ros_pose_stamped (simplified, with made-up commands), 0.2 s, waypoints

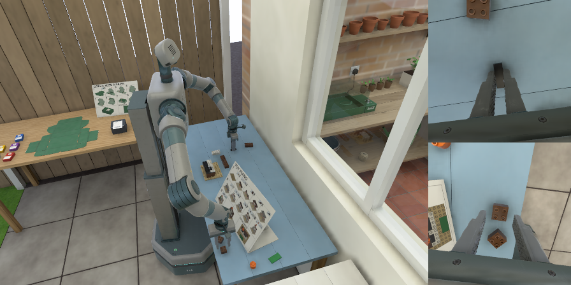R 261 -542 58, 0 0 -100, -99 -15 0, 50. L 425 304 15, 0 0 -100, 15 -99 0, 15. Base. Camera 238 -1368 1358, 2 80 -60, 99 -7 -7
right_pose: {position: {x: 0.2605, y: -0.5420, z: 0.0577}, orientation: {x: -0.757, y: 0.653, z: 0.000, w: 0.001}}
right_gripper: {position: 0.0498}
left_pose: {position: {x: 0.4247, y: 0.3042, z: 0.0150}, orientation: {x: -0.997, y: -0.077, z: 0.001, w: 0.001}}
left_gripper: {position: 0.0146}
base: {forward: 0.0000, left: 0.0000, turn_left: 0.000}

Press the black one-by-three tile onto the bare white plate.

right_pose: {position: {x: 0.2603, y: -0.5424, z: 0.0577}, orientation: {x: -0.757, y: 0.653, z: 0.000, w: 0.001}}
left_pose: {position: {x: 0.4167, y: 0.2979, z: 0.0344}, orientation: {x: -0.997, y: -0.074, z: 0.001, w: 0.001}}
left_gripper: {position: 0.0000}
base: {forward: 0.0004, left: 0.0004, turn_left: 0.000}
